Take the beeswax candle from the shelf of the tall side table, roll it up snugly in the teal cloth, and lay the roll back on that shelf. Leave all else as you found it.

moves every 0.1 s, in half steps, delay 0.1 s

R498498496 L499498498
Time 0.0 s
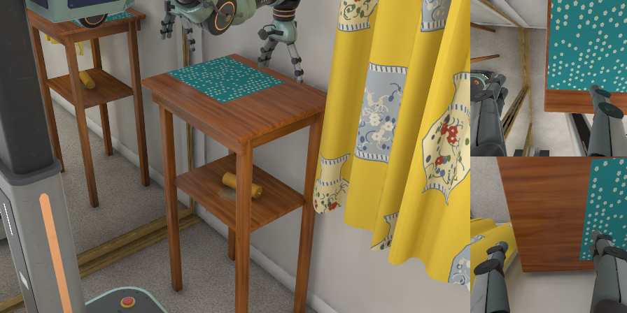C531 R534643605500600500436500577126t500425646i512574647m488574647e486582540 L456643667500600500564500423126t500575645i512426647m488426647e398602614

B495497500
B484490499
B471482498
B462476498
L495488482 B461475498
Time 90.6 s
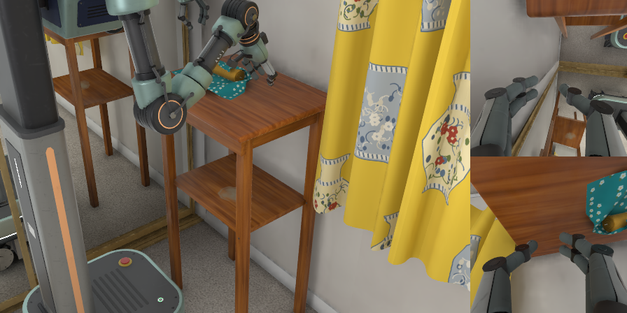C531 R522645594530587539439486578033t500474645i512525646m488524646e459637521 L467644717519597515425524439033t500526646i512476647m488475646e401621661

B481448499
B479442499
B477437499
B476435499
B477437499
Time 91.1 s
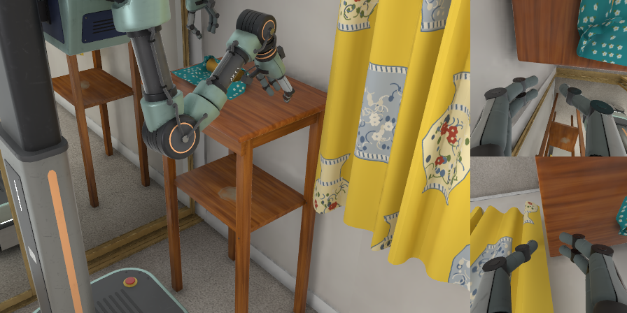C531 R532645565530587539440486578033t500474645i512525646m488524646e468637493 L477643689519597516425525439033t500526646i512476647m488475646e411621633

B477439499
B478442499
B481448500
B485457500
B488467499
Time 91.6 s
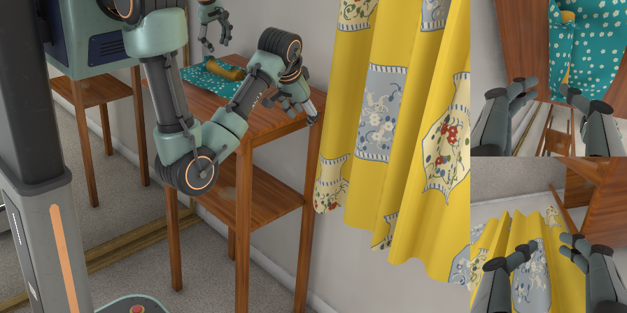C531 R543645533530587539440485578033t500474645i512525646m488524646e479637462 L488643657519597516425525439033t500526646i512476647m488475646e422621602

B492478499
B496490500
hold
hold
hold
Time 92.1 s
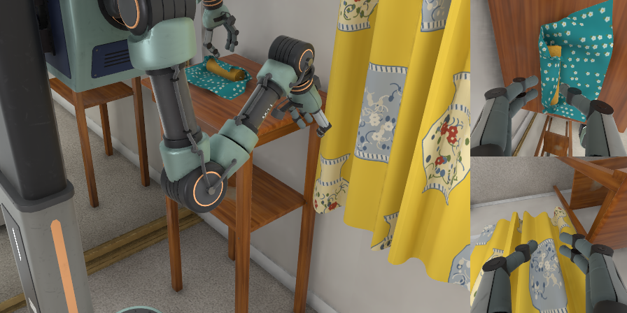C531 R546645523530587539440485578033t500474645i512525646m488524646e482637452 L492643647519597516425525439033t500526646i512476647m488475646e426621592

hold
hold
L503496500507500493500t500493500i500507500m500506500
L506500508514500483500t500496500i500502500m500502500
L509502514520498475500t500492498i500506499m500506499
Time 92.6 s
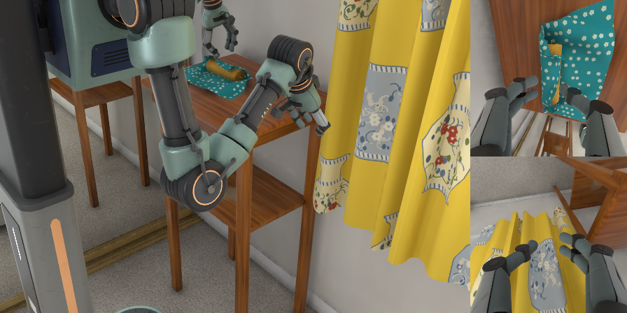C531 R546645523530587539440485578033t500474645i512525646m488524646e482637452 L492643647519597516425525439033t500525646i512476647m488475646e425622592

L513502515525498471500t500497500i500503500m500503500
L516502515526498469500t500495500i500505500m500504500
L516502515526500467500m500504501
L516502515526500467500t500496500i500505500m500504500
L516502515527498468500t500498500m500505500
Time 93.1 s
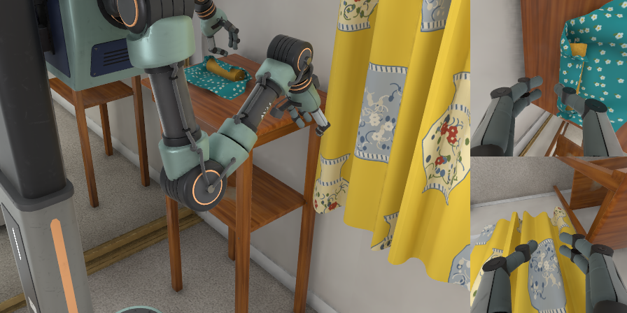C531 R546645523530587539440485578033t500474645i512525646m488524646e482637452 L497644652543583536436556447017t500517645i512483647m488482646e415629586

L516502515527498468500t500491497i500507498m500507498
L516504515526498467500t500499500i500501500m500502500
L515506517527498465500
L516508515527498468500t500504502
L512514511521500478500
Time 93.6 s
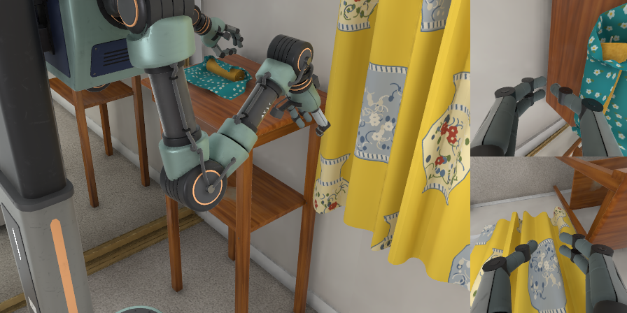C531 R546645523530587539440485578033t500474645i512525646m488524646e482637452 L501644656560560552455580461006t500511644i512488646m488488646e405634578

L506516505
L503516503503500497500
L500514500
L491508492
L480506484
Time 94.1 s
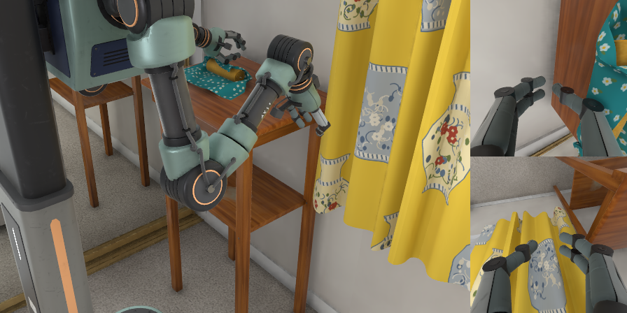C531 R546645523530587539440485578033t500474645i512525646m488524646e482637452 L504648659567545559466589471010t500514646i512487646m488487646e403635575

L471506475t500501500
L464508471
L462508470t500502500
L462508470t500503500
L464508469
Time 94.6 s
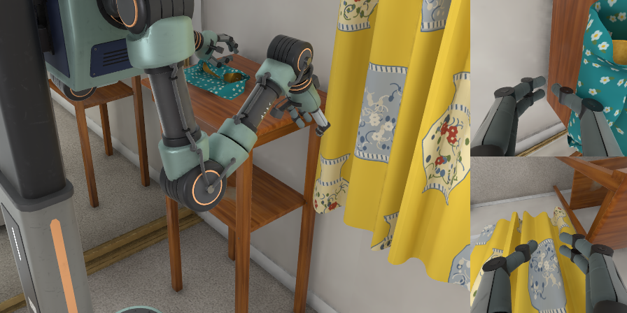C531 R546645523530587539440485578033t500474645i512525646m488524646e482637452 L497649653567545559466589471009t500513645i512487646m488487646e396636571

L462508467
L459508467t500504501
L461508469t500504501
L461508469
L462506470
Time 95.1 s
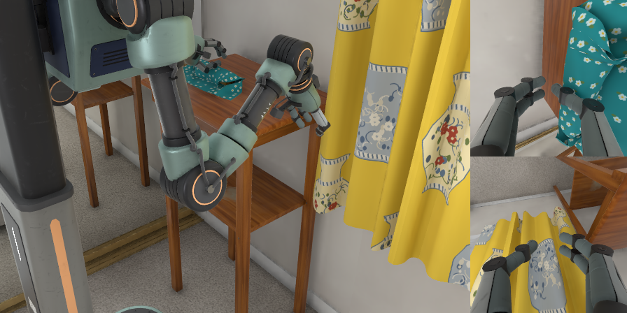C531 R546645523530587539440485578033t500474645i512525646m488524646e482637452 L489650646567545559466589471009t500513644i512487646m488487646e385637564

L468506473t500506502
L474504478t500507503
L484492488t500507503
L494482497t500507503
L515476514
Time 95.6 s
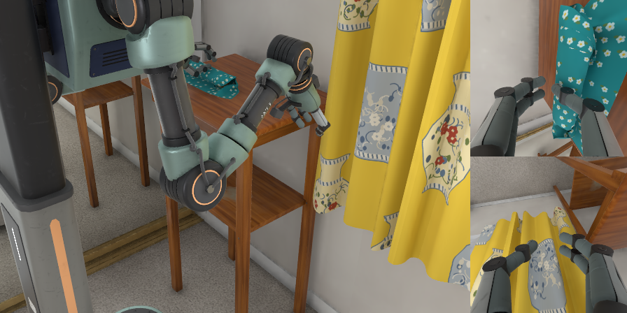C531 R546645523530587539440485578033t500474645i512525646m488524646e482637452 L481650639567545559466589471010t500514645i512487646m488487646e377636560

L533474529t500502501
L546478538t500497499
L546482538t500496498
L529488525
Lt500498499
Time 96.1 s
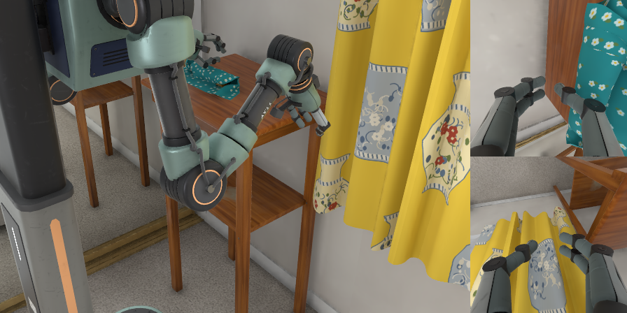C531 R546645523530587539440485578033t500474645i512525646m488524646e482637452 L489645646567545559466589471012t500517646i512487646m488487646e387637567

hold
hold
hold
hold
hold
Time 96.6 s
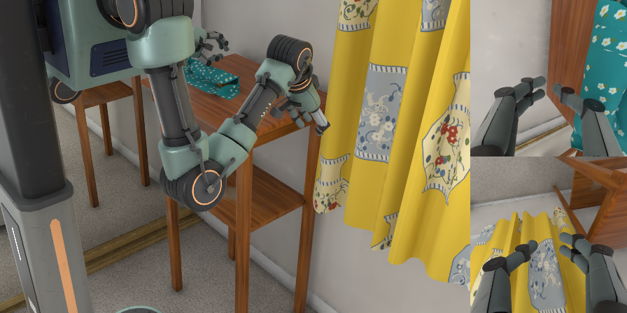C531 R546645523530587539440485578033t500474645i512525646m488524646e482637452 L490645647567545559466589471011t500515645i512487646m488487646e389637568

L499498501
L499498501
hold
hold
L500506500
